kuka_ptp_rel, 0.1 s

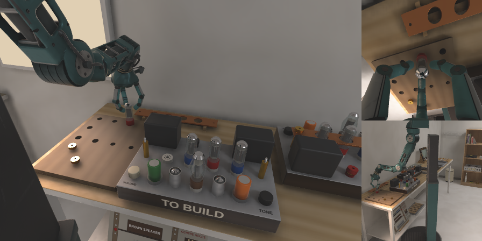R joints 27 21 69 30 -62 129, 522 -168 100, 0 0 -100, -96 -28 0, 39, tips 0 -28 153, 24 14 152, -24 14 152. Torso joints 835. Base. Camera -251 -203 497, 83 -19 -52, -21 -98 2

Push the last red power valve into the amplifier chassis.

PTP_REL {A1 -0.01, A2 0.09, A3 -0.47, A4 0.10, A5 0.33, A6 -0.21}
GRIP(30.9)
SET_thumb({thumb_x 0.0, thumb_y 1.3, thumb_z 0.0})
